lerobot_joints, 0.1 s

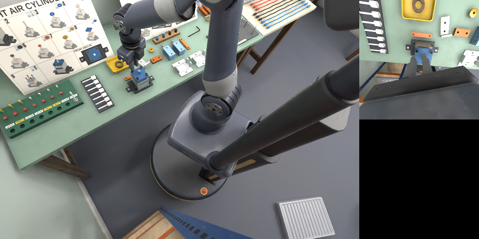R joints -1 25 104 0 51 1, 432 6 933, 1 0 -100, -1 -100 0, 17. Torso joints 490. Base. Camera 75 399 1608, 10 -40 -91, -85 -51 13
{"j1.pos": -0.8, "j2.pos": 24.7, "j3.pos": 103.7, "j4.pos": 0.1, "j5.pos": 51.2, "j6.pos": 1.2, "grip.pos": 15, "t1.pos": 490.4, "forward.pos": 0.0, "left.pos": 0.0, "turn_left.pos": 0.0}

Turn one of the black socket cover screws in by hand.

{"j1.pos": -1.1, "j2.pos": 27.7, "j3.pos": 103.1, "j4.pos": 0.2, "j5.pos": 48.8, "j6.pos": -16.6, "grip.pos": 15, "t1.pos": 490.4, "forward.pos": 0.2, "left.pos": 0.0, "turn_left.pos": 0.0}
